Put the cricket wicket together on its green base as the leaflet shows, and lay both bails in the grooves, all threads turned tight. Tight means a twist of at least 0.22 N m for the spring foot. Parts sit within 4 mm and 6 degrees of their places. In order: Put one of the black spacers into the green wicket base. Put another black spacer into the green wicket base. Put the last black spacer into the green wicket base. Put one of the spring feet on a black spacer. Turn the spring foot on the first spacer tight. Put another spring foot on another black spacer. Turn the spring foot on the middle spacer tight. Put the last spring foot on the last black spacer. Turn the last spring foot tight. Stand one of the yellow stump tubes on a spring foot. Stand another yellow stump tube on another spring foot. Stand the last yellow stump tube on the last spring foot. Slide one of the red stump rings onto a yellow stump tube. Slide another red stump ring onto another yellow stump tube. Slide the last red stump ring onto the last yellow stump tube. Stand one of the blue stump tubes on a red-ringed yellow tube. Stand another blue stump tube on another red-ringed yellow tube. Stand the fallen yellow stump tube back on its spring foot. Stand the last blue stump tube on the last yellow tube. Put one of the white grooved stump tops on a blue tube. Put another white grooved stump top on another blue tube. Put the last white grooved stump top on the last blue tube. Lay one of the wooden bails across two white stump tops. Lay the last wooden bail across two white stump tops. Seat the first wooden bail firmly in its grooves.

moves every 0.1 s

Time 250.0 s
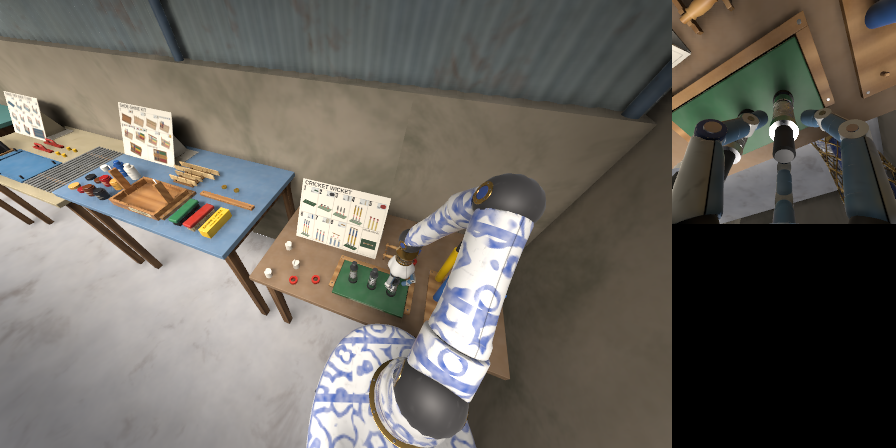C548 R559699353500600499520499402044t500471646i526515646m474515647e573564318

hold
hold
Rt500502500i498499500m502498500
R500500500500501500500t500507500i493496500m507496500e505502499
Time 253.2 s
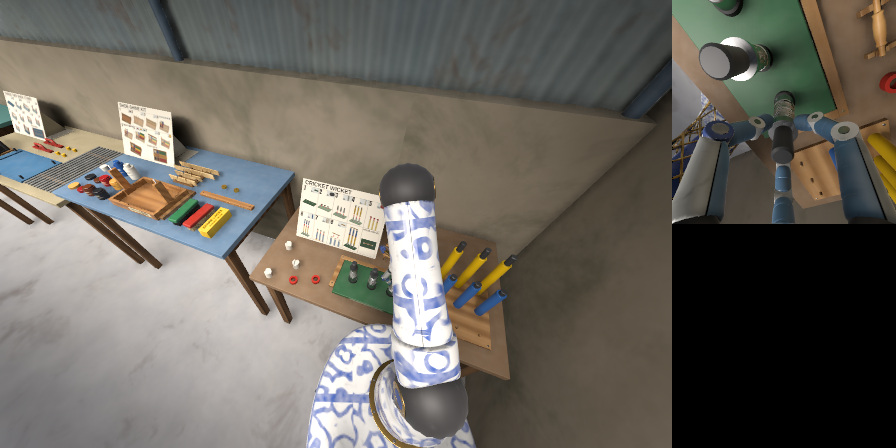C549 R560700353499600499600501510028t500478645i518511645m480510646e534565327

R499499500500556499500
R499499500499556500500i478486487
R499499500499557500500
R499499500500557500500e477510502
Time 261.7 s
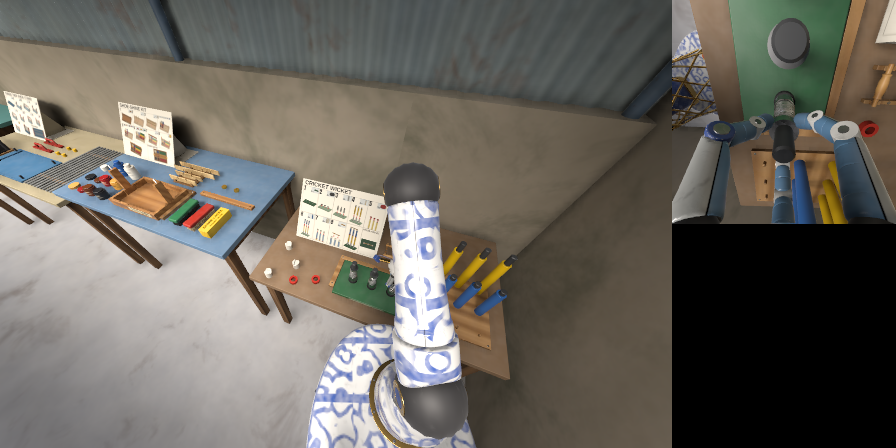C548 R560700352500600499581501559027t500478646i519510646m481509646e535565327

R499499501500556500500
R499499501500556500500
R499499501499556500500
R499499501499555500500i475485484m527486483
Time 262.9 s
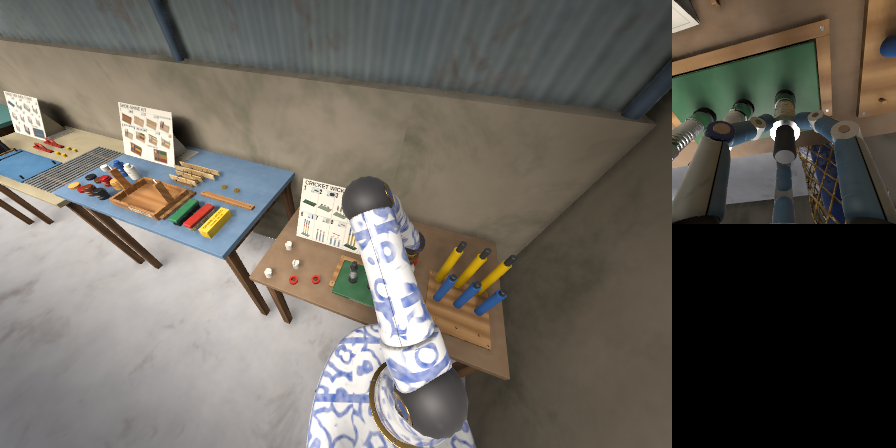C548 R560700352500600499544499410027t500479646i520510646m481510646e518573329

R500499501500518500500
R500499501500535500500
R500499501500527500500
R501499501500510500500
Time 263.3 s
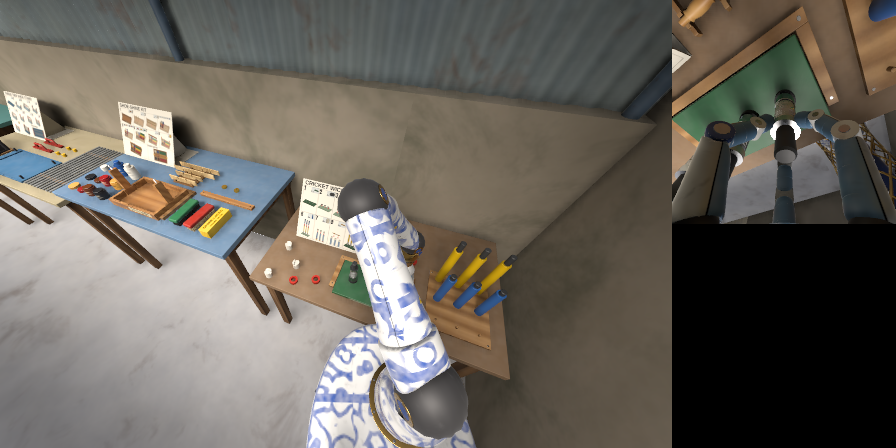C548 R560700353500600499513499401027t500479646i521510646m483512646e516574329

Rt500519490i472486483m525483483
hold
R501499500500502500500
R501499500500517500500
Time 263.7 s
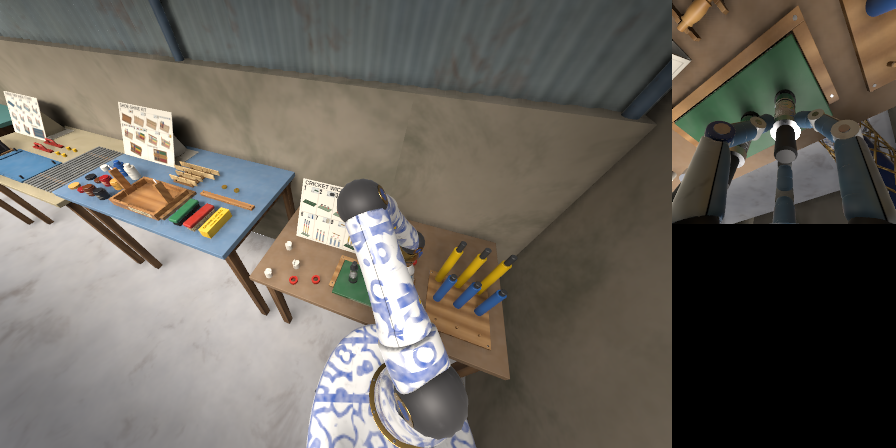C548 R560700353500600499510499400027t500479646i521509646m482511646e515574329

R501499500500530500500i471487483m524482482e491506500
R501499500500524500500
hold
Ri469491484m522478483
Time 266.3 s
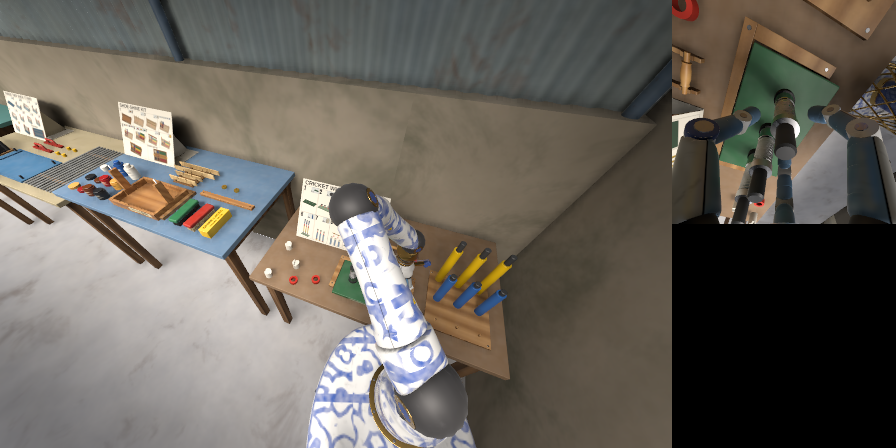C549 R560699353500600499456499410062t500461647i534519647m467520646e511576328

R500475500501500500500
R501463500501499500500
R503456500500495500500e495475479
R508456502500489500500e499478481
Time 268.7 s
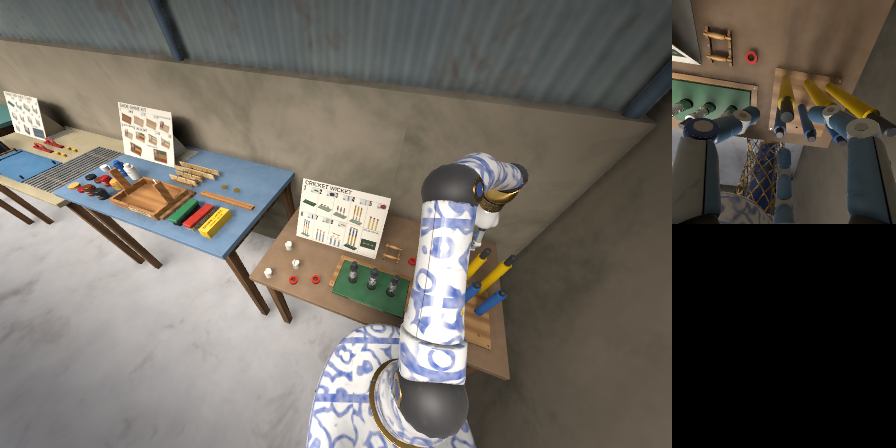C548 R616654370500600500575500434063t500461647i534520647m466520646e553564326

R501503500500499500500
hold
hold
R501509500t500505500i496498500m503498500
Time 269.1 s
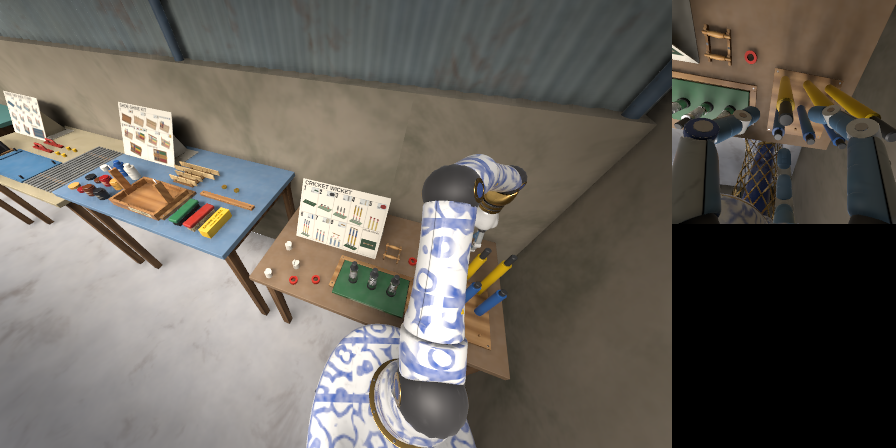C548 R616655370500600500576500435063t500461647i534520647m466520646e554565326

R502519500m504497500e500510507
R502529500t500505500i496498500
R500534500t500505500i496497500m504498500
R500532499t500505500i496497500m504498500
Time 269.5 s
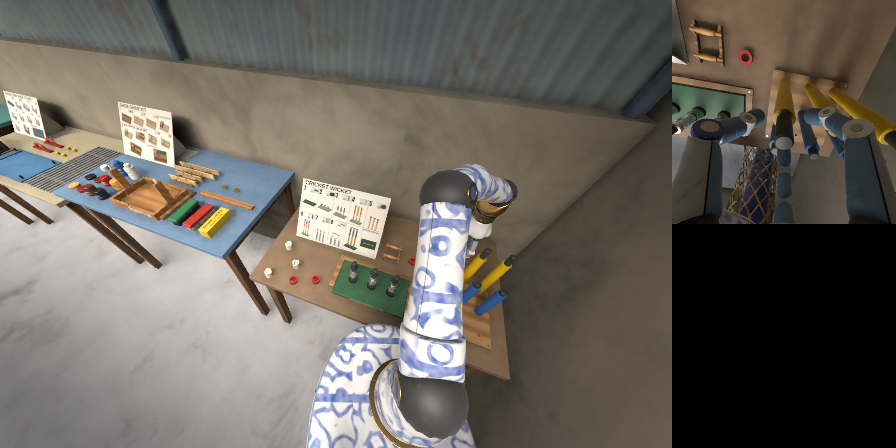C548 R617668370500600499576500434051t500468647i529517647m470517646e555570330

R500525500t500505500i496497500m504498500
R500518500t500505500i496498500m504498500
R500513500t500505500i496498500m504498500
R500507500t500505500i496498500m504498500
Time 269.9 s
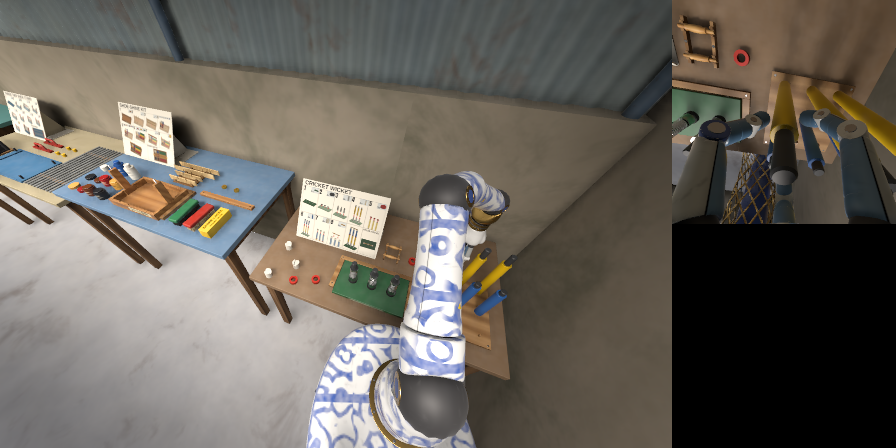C548 R617675370500600499576500435040t500474647i525514647m475515646e556574332

R500502500t500505500i496498500m504498500
R500501500t500505500i496498500m504498500
Rt500505500i496498500m504498500
Rt500505500i496498500m504498500
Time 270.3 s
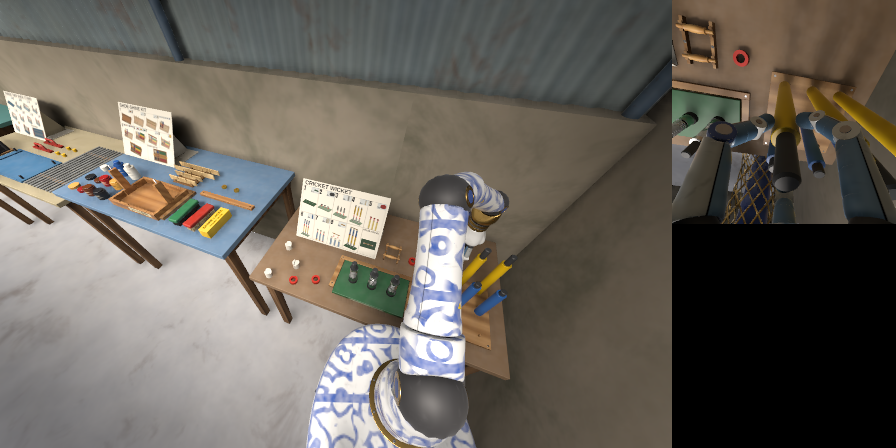C548 R617676370500600500576500435030t500480647i521512647m479513647e556574332

Rt500501500i496497500m504497500
Rt500508496i490494495m509494495
Rt500516492i480488489m519488489
R500498500t500523487i473485481m527485482
R500489499i474485483m526486484
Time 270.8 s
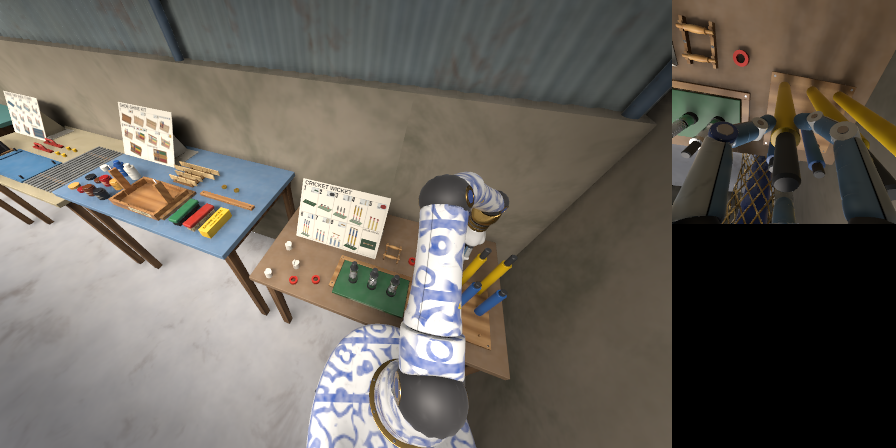C549 R617675370500600500576500435026t500481646i519511646m480511646e556574332

R499479499
R497469500t500520489
R492463502
R481462506
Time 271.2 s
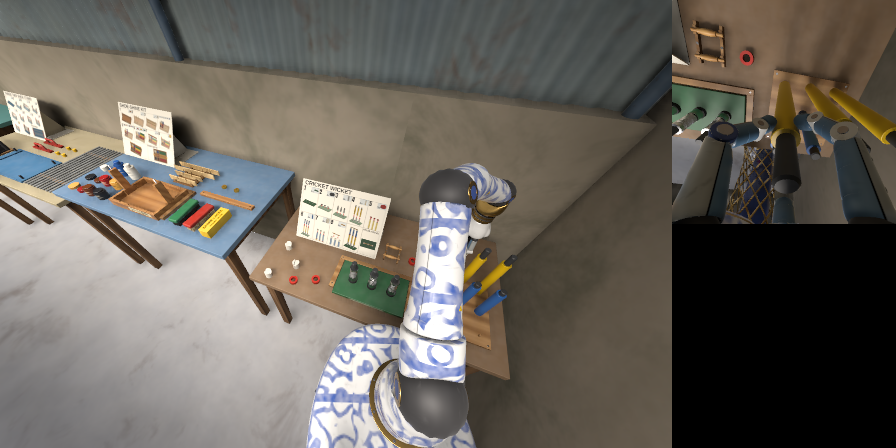C548 R615664370500600500576500435025t500482646i518511646m480511646e553568328

R470464510
R461469512
R457472513
R453475512e469487489
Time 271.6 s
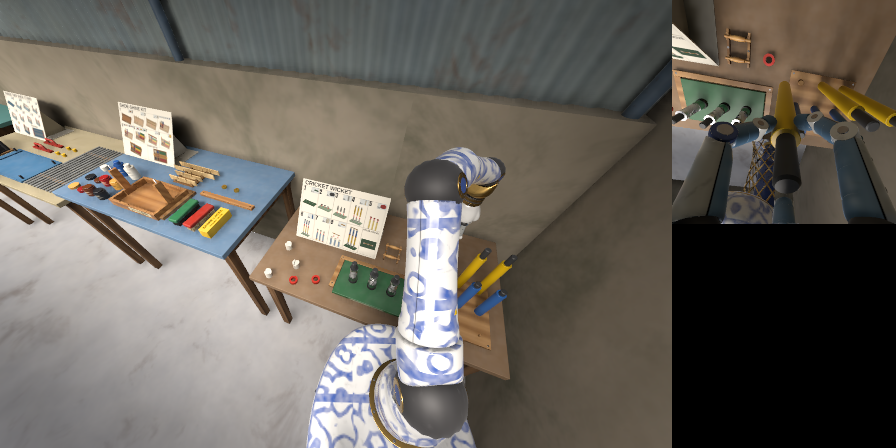C548 R600650375500600500576500435025t500482646i518511646m480511646e543560323

R451477510e469489488
R450479507e471488486
R450480505
R449483501
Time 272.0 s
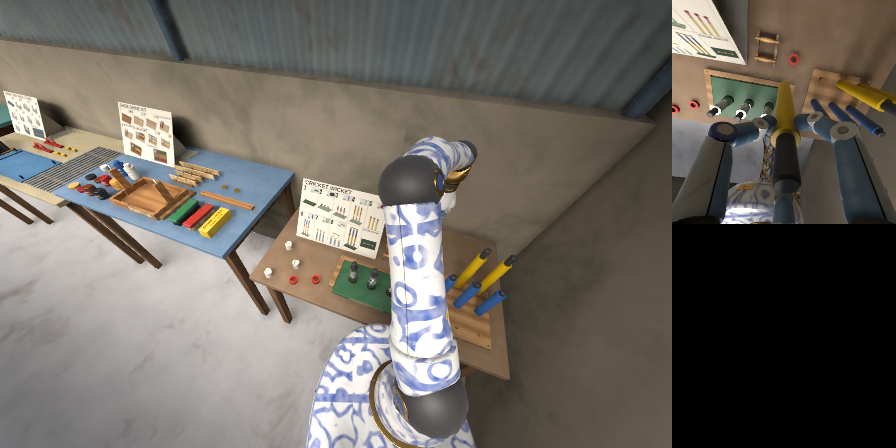C548 R579641378500600500576500435025t500482646i518511646m480511646e530555317

R449484499
R448485495m527487484
R449486492
R449487489
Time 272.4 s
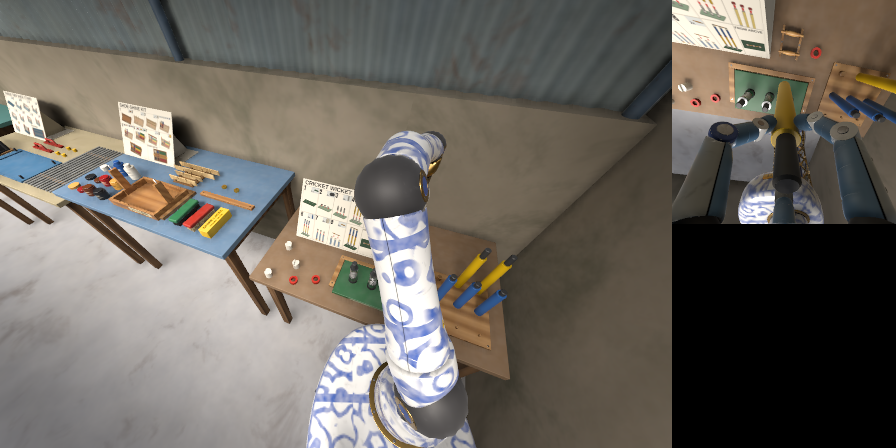C548 R557635377501600501576500435025t500482646i518511646m481511646e520549307

R449488486
R449490483e483490472
R450492481e484491472
R452495480
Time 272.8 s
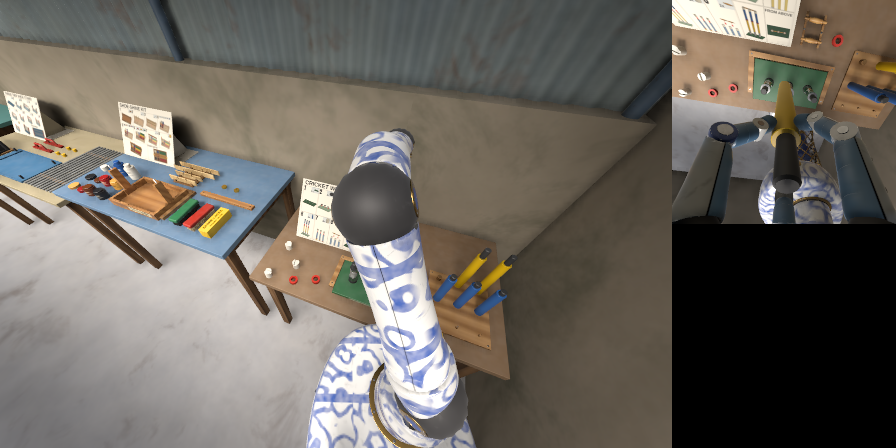C548 R536630370501600501576500435025t500482646i518511646m481511646e513544295

R456498480
R466502483
R478505488
R489505494499500501500
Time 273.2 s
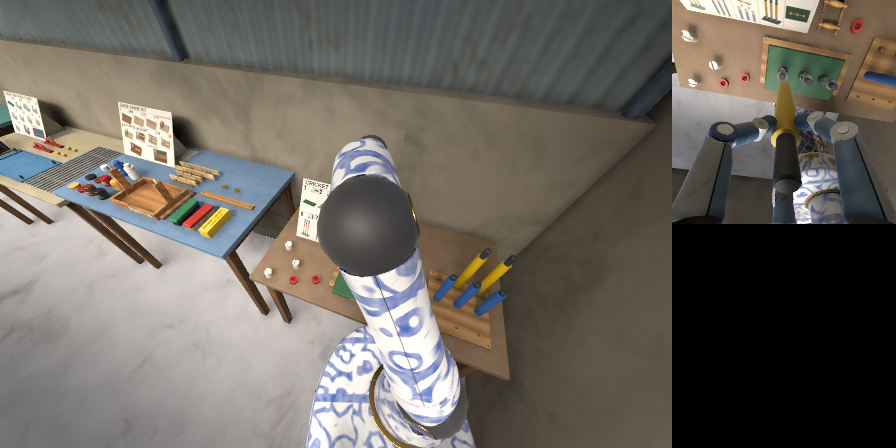C548 R521631363501600501576500435025t500482646i518511646m481511646e510542286

hold
hold
R500499500
R500500502
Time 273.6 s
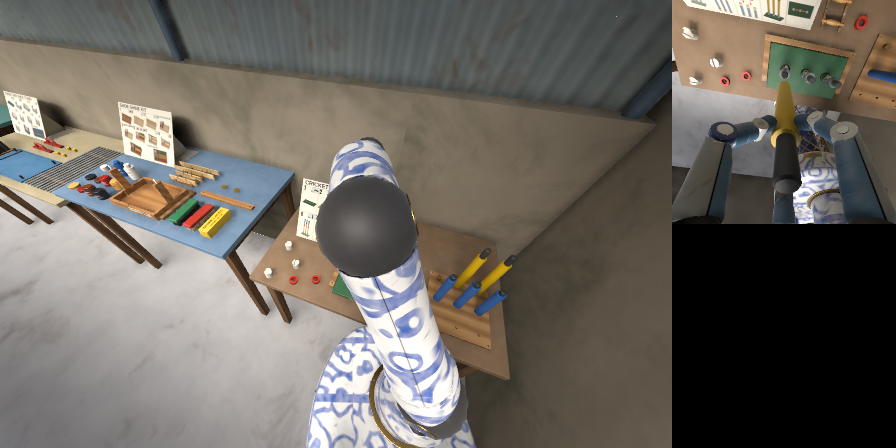C548 R520632362500600500576500435025t500482646i518511646m481511646e510542286

R502504511
R504510519
R504515518499500500500
R503517509
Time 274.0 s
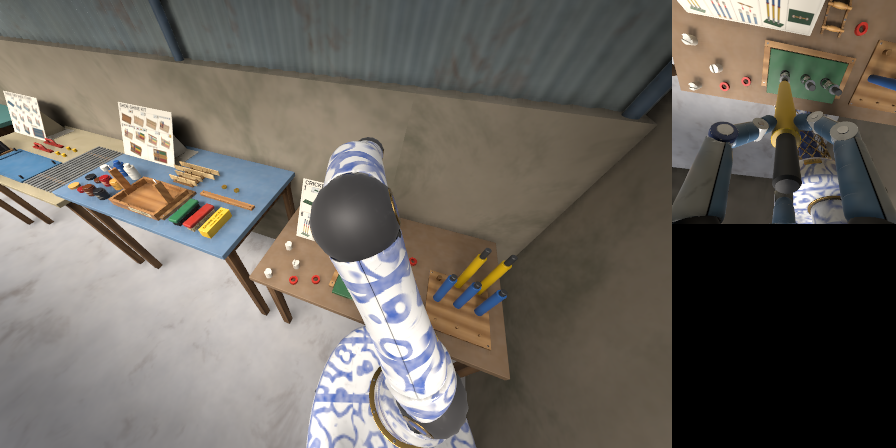C549 R521636368500600499576499434025t500482646i518511646m481511646e507546293

R501516503
R500514500
R500516500
R500519500
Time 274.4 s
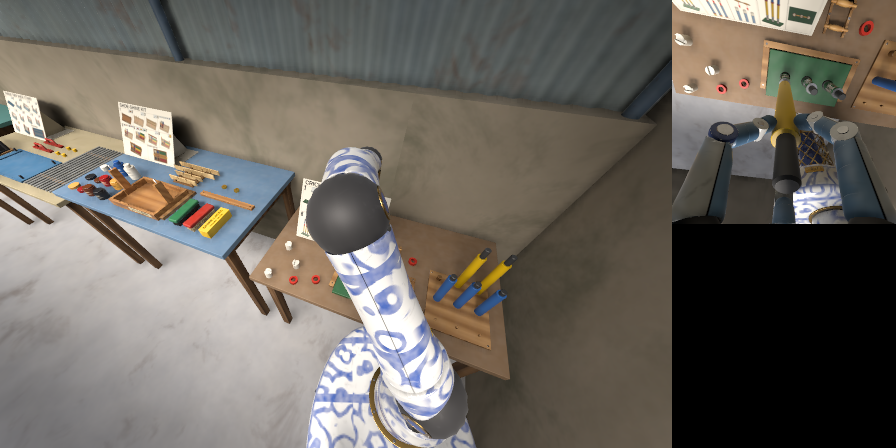C548 R521643369500600499576499434025t500482646i518511646m481511646e506548296

R500518500
R500514500
R501507500
hold
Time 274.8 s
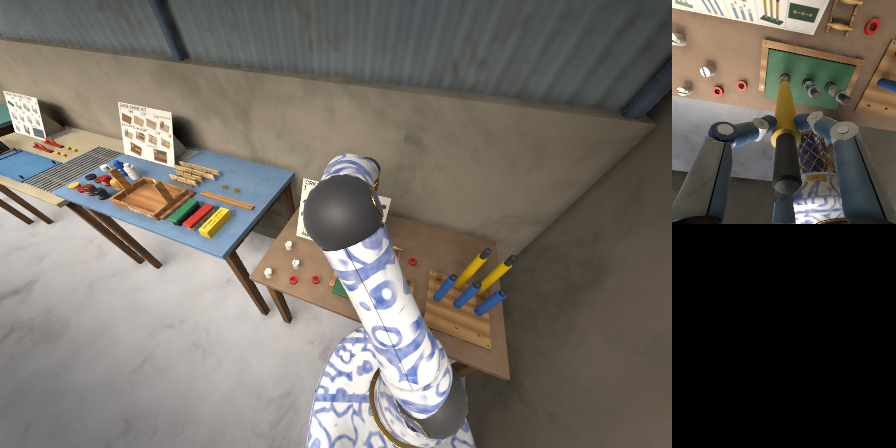C548 R521648369500600499576499434025t500482645i518511646m481511646e505550298

R500501500
hold
Rt500515493i480488489m522490489
Rt500505498i493496497m508496497
R500500500t500499500i501500500m499500500
Rt500499500i501500500m499501500
Rt500498500i501501500m499501500
Rt500498500i501501500m499501500
Rt500493500i504503500m495503500
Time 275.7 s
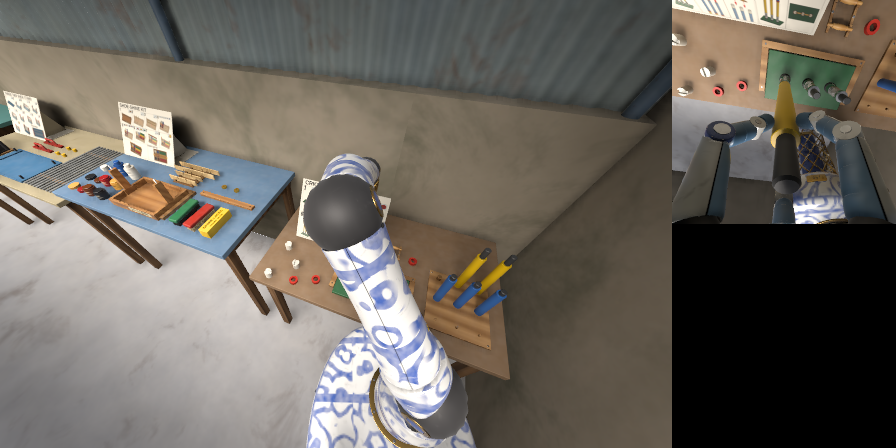C548 R521648369500600499576499434032t500478646i521512646m478513646e505550298

Rt500487500i510506500m490506500
Rt500485500i512507500m488507500
R500499500i509505500m492505500
R500491500t500494500m496502500
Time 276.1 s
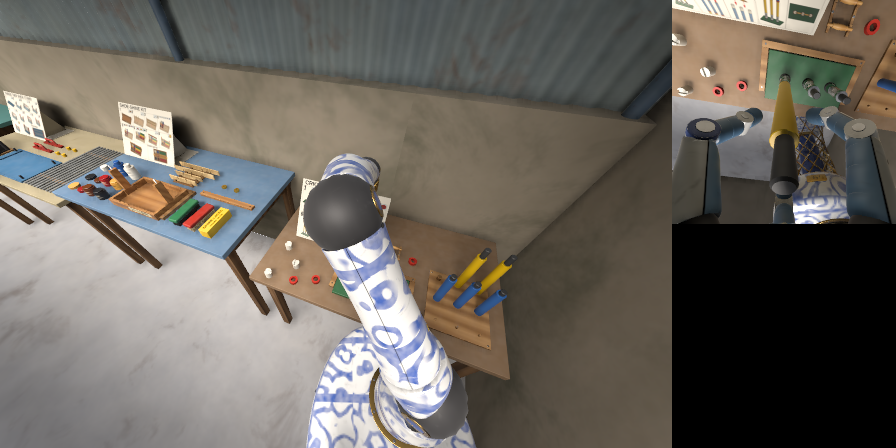C548 R521648369500600499576499434059t500463646i532519646m467519646e505550298

R500480499501500500500
R500466499
R500457499
R503456500500499500500
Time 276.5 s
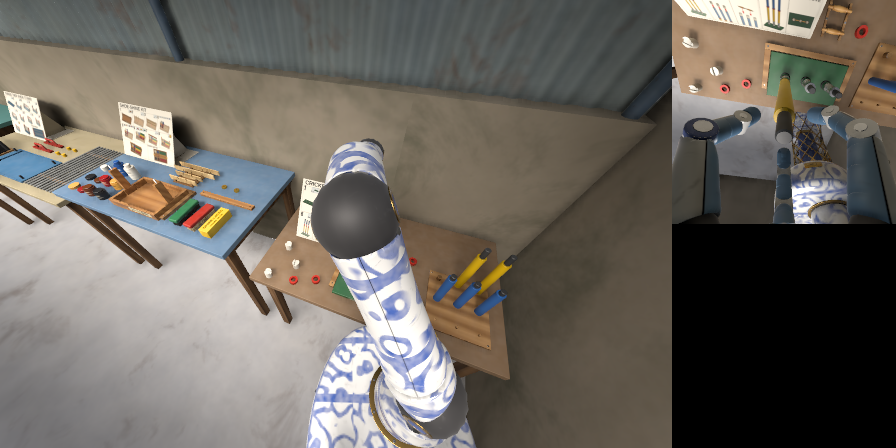C548 R521633369500600500576500435061t500462646i533519646m467519646e508546293

R506459500500498500500
R517469499499497500500e509494495
R530480498499495500500
R543490498499494500500
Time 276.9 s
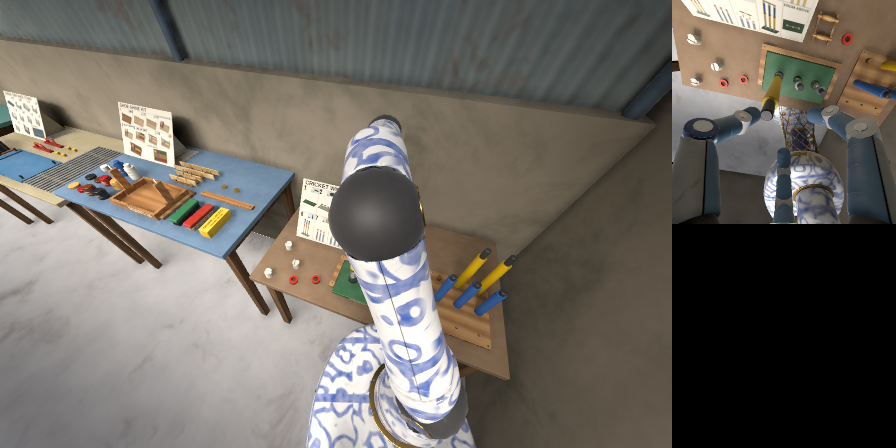C548 R530622368499600500579500439061t500462646i533519646m467519646e513542290

R552497498500493500500
R555503497500491499500
R556507497500490499500
R555510497500491500500
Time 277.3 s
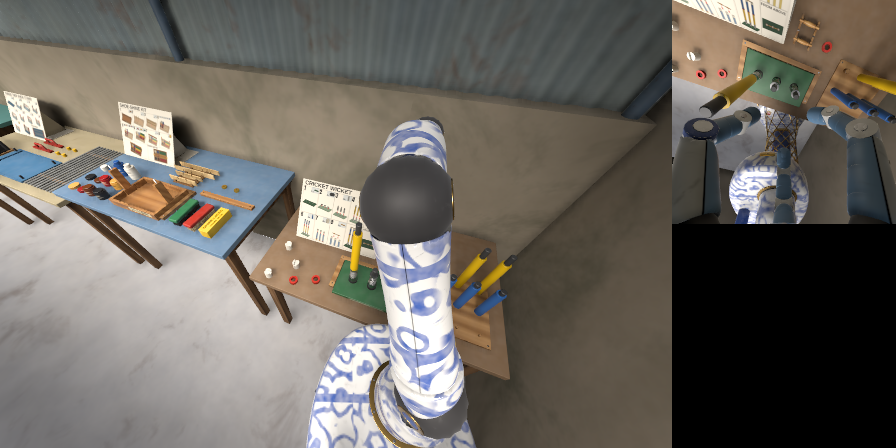C548 R554623367500600500587500450061t500462646i533519646m467519646e521541294

R556512497500491500500
R554513497501490499500
R554513497501490499500
R554514497500490499500
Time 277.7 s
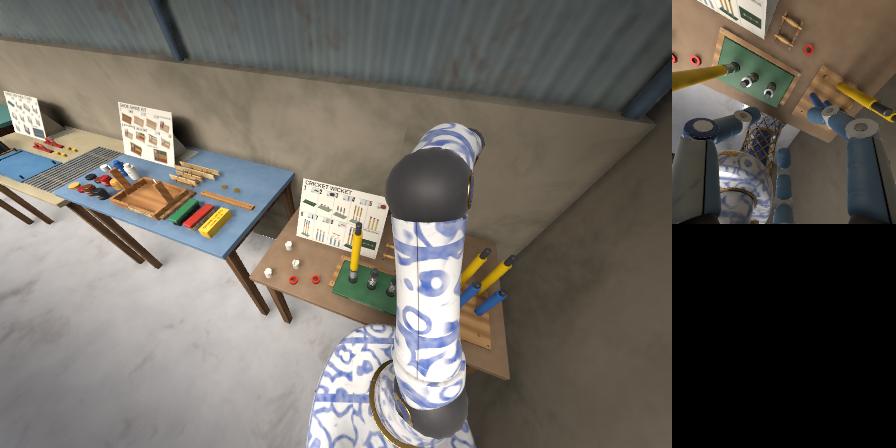C548 R577629366499600500593501463061t500462646i533519646m467519646e530543302

R554516498500490499500
R554517498501490499500
R553517497501490499500e525515521
R552518497501490499500
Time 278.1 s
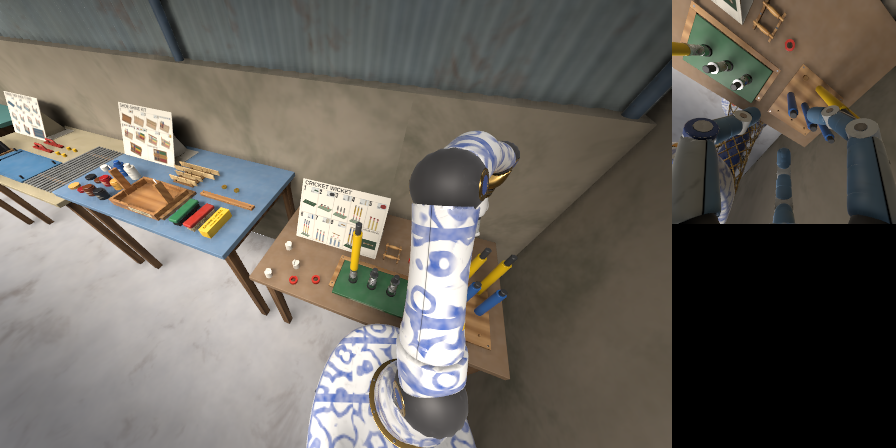C548 R599636365500600499597500477061t500462646i533519646m467519646e541549311

R552519497501491499500
R552520497501491500500
R552521497500491500500
R550523498500492499500
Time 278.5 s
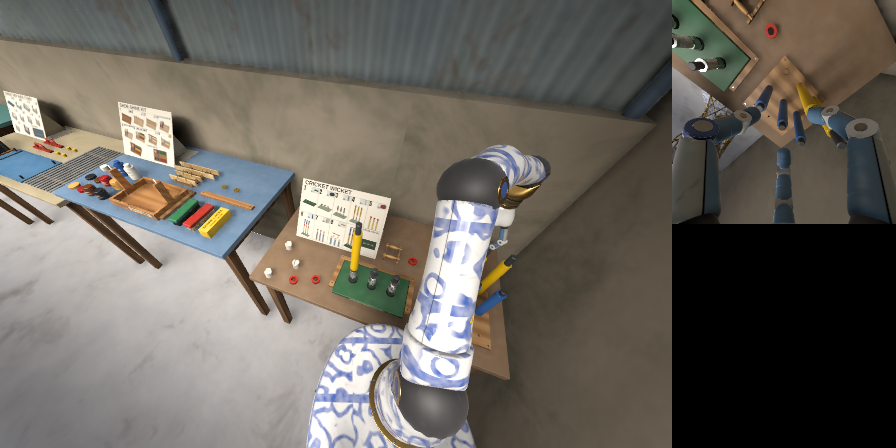C548 R622645363499600499600501490061t500462646i533519646m467519646e556557319

R547524498501492499500
R536522498501494499500
R524519499501496499500
R512512500
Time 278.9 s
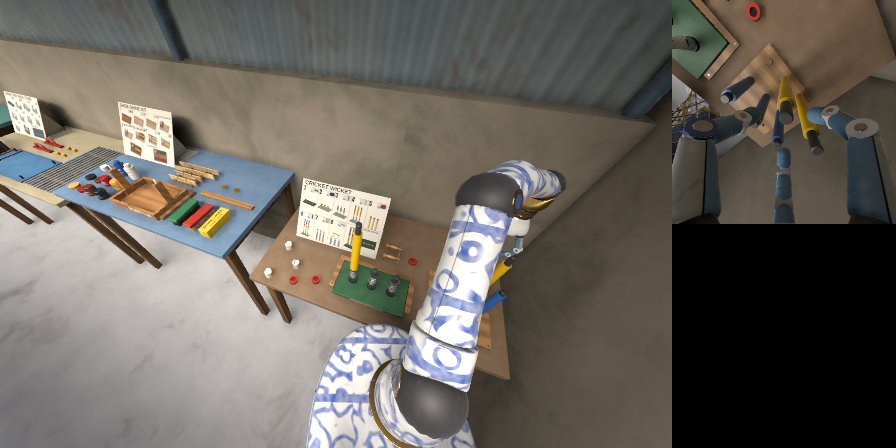C548 R635654363499600499600501498061t500462646i533519646m467519646e568566323

hold
hold
R500499500
Rt500501500i499499500m501500500
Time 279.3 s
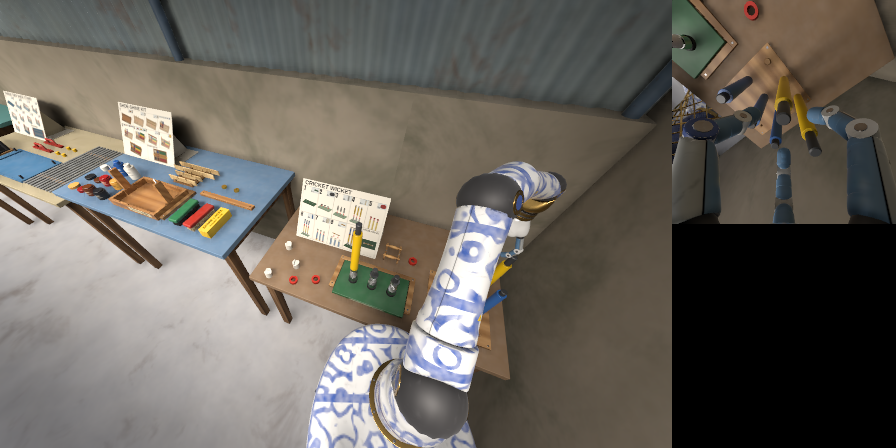C548 R636655363500600500600500498061t500462646i533519646m467519646e569567323

R500507500t500504500i496498500m504498500
R499517501
R500527501t500504500i496498500m504498500
R500534500t500504500i496498500m504498500
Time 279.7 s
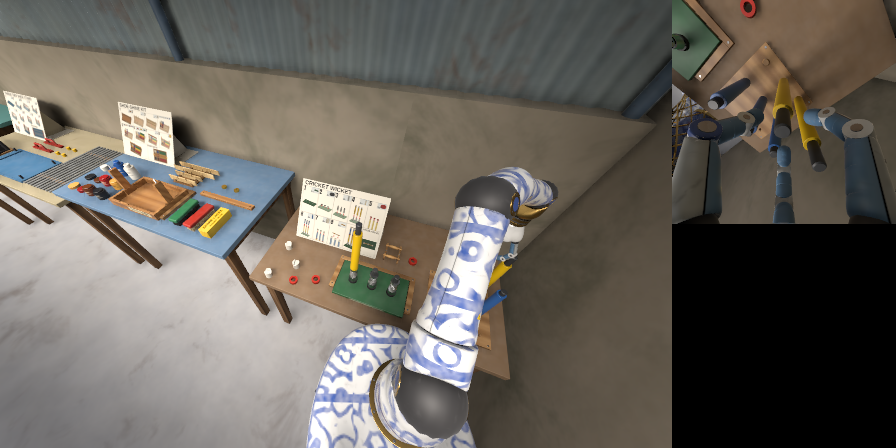C548 R636663363500600500600500498052t500466646i529517646m471517646e570570324

R500533500t500504500i496498500
R500527500t500504500i497498500m503498500e501513508
R500519500t500504500i497498500m503498500
R499515500t500504500i497498500m503498500
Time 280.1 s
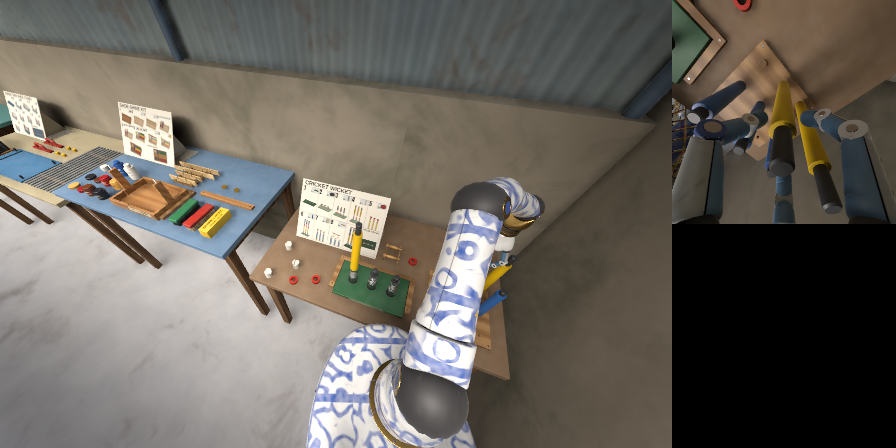C549 R636674363500600500600500498043t500471646i525515646m474515646e571575327

R500508500t500504500i497498500m503498500
R500503500t500504500i497498500m503498500
Rt500504500i497498500m503498500
R500501500t500504500i497498500m503498500
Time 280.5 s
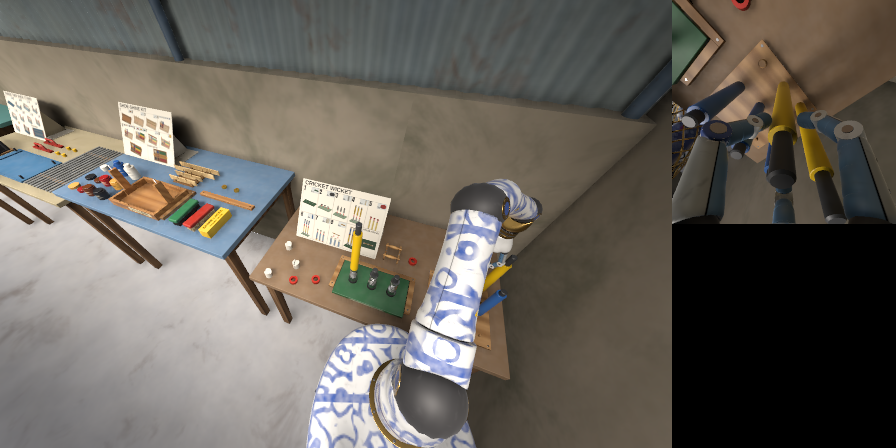C548 R636675363500600500600500498034t500476646i522513646m478513646e572576328

Rt500504500i497498500m503498500
R500500500t500504500i497498500m503498500
Rt500499500i496498500m501500500
Ri496498500m499500500
R500499500t500507497i492495496m508495496
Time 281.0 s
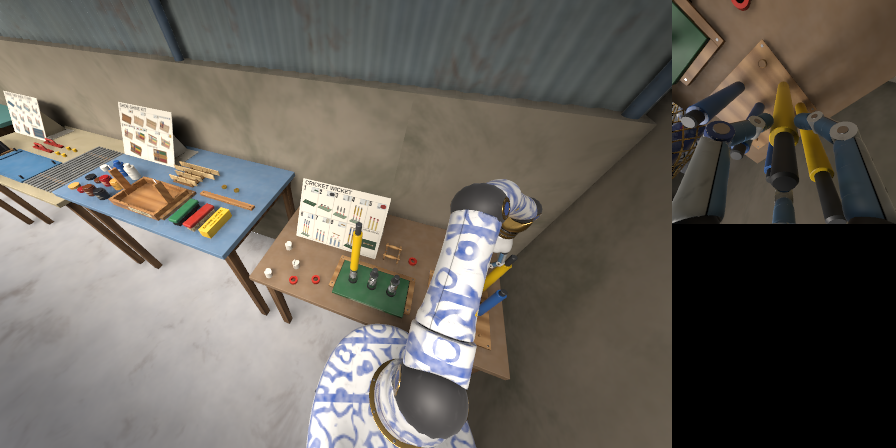C548 R636676363500600500600500498030t500477646i518511647m479512647e572576328

R500491500t500515494i484491491m518490491
R499480500t500517493i482490489m521488489
R496468500
R493461502t500516493i482489489m520488489
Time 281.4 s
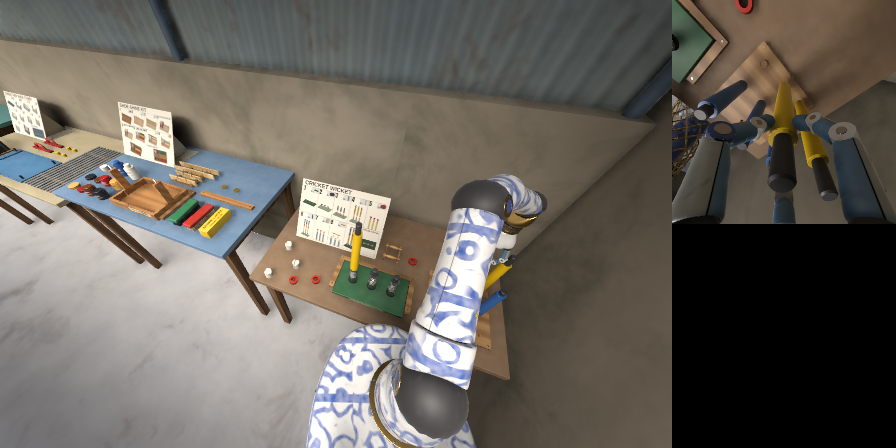C548 R635668363500600500600500498026t500480646i516510645m480512646e570572326

R482461506t500518491i479488487m523486487
R469462511t500520490i477487485m525485485
R458465513i476486484m526484484
R453469514t500521489
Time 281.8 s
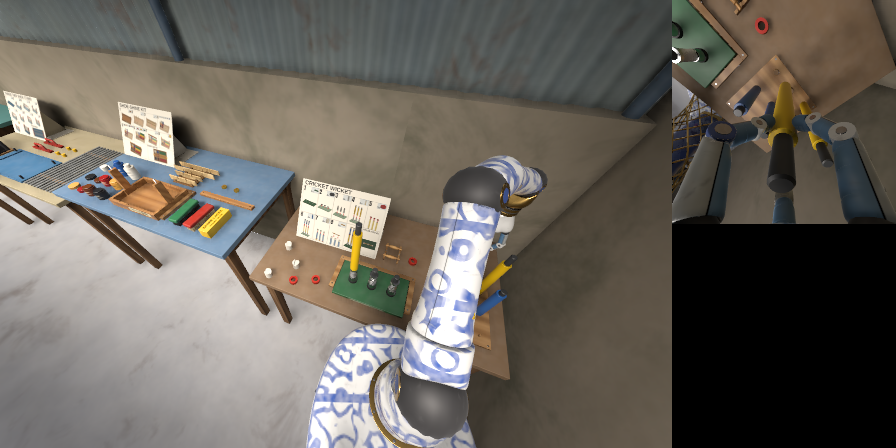C549 R623652367500600500600500498025t500480646i516510645m480512646e560562322

R451474512
R449476510
R447478506e466483487
R446480503
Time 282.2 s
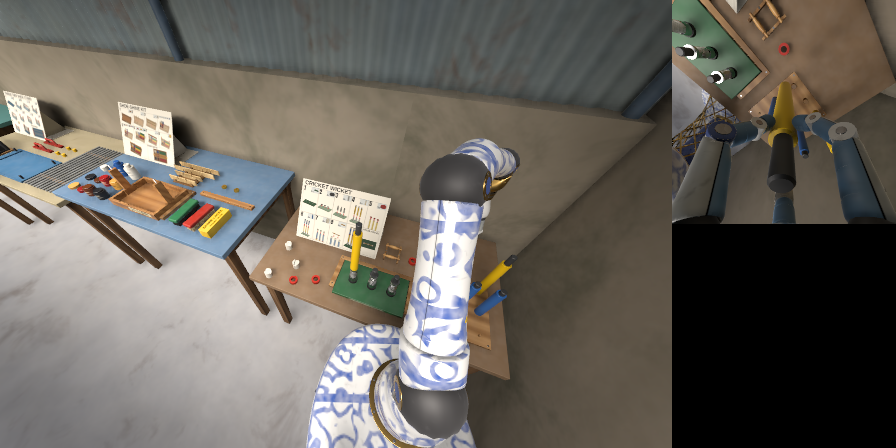C548 R602642371501600501600499498025t500480646i516510645m481512646e546554317

R445482500
R446483496
R447484491
R446486488
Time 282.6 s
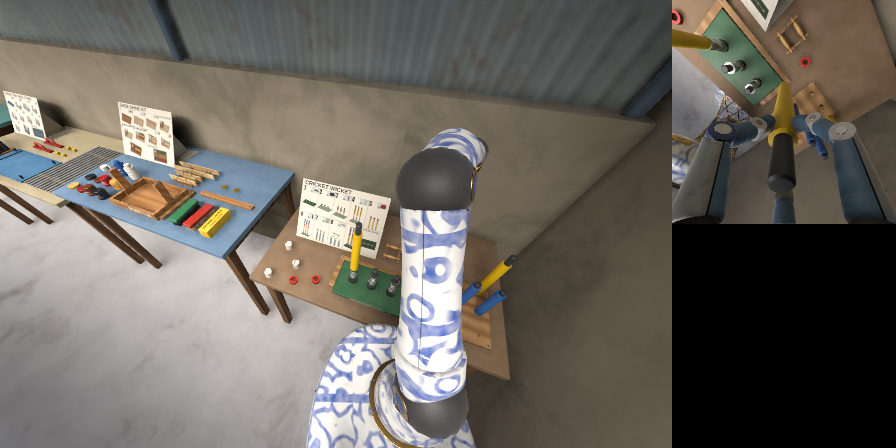C549 R579634370501600501600499498025t500480646i516510645m481512646e534546306

R446488484
R447490481499500501500
R449492478
R451495477
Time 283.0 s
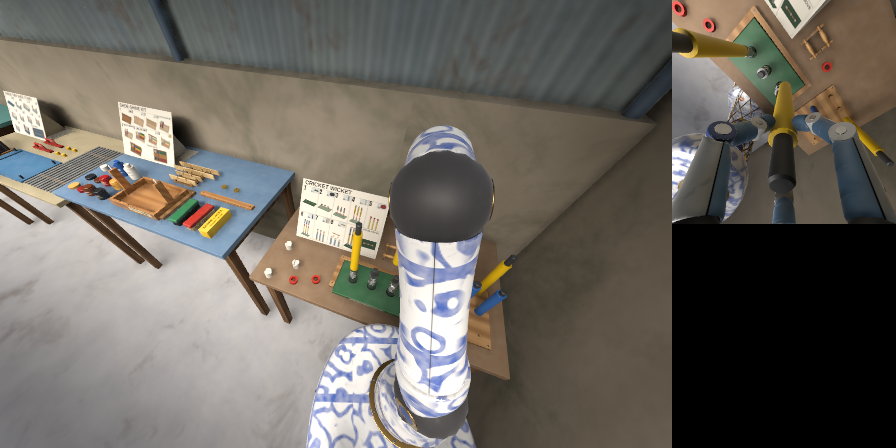C548 R557630362501600501600499498025t500480646i516510645m481512646e528538291

R460501480i476487485
R472506486e497496485
R485505493
hold
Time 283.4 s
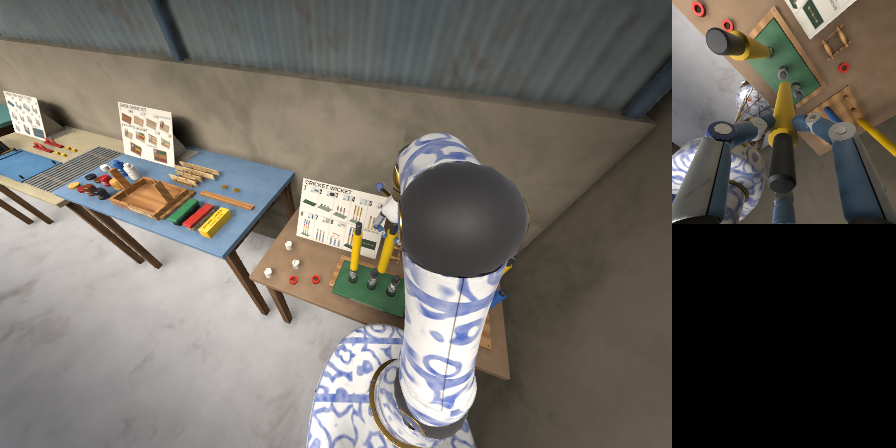C549 R544631356500600500600500498025t500480646i516510645m481512646e528535283

R500500499
hold
R500500501
R496503508499500501500
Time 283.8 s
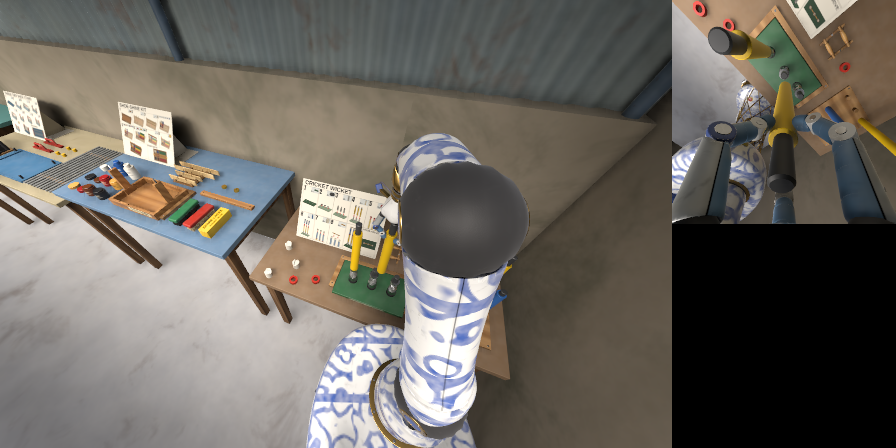C548 R544631356500600500600500498025t500480646i516510645m481512646e528536283

R492509516
R493515516499500501500
R496518509499500501500
R499516503
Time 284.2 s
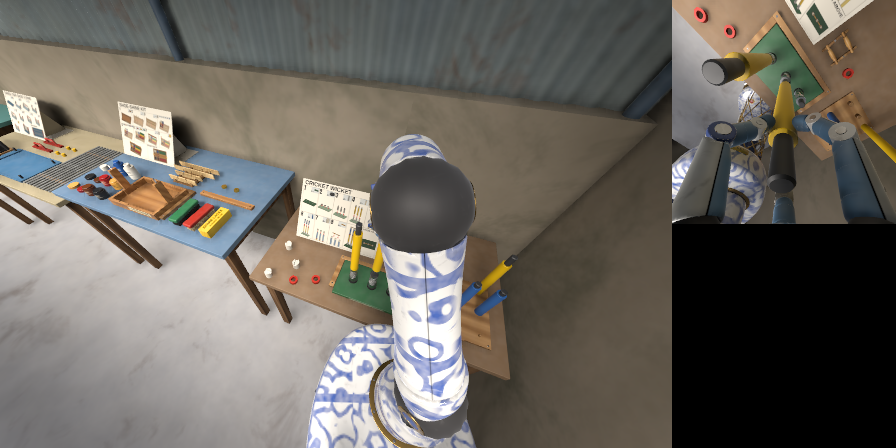C549 R541637361499600498600501498025t500480646i516510645m481512646e523539291

R500514501
R500515500
R500518500
R500518500
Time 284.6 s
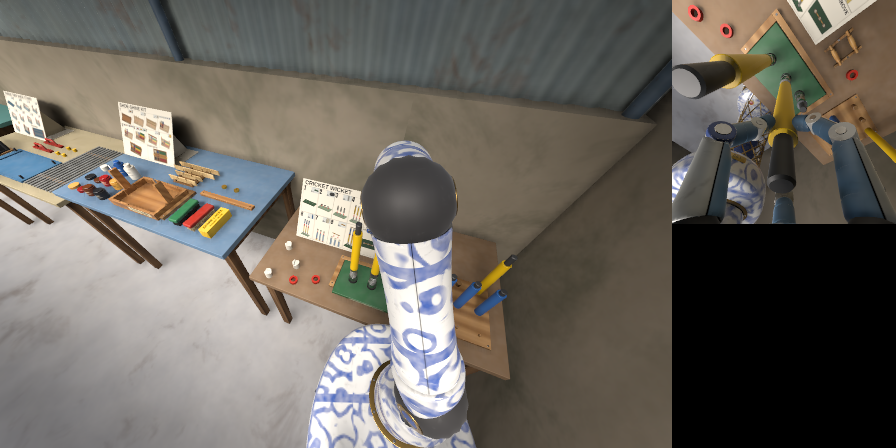C548 R541644361498600498600502498025t500480646i516510645m481512646e521541295

R500515500i476488485m526483484
R500509499
hold
hold
